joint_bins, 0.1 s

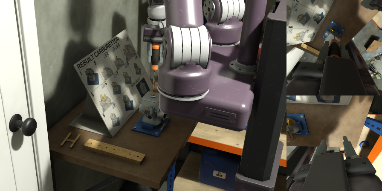R joints 42 12 68 83 0 18 -56, 287 -397 172, -1 1 -100, 22 -97 -1, 50. L joints -60 41 24 70 -1 46 -4, 298 -228 260, 0 1 -100, -91 -42 -1, 33. Torso joints 873. Base. Camera -191 1050 852, 34 -81 -48, -92 -40 3

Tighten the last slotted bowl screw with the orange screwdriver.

128 128 128 128 128 128 128 135 127 128 128 128 127 129 88 84 128 128 128 128
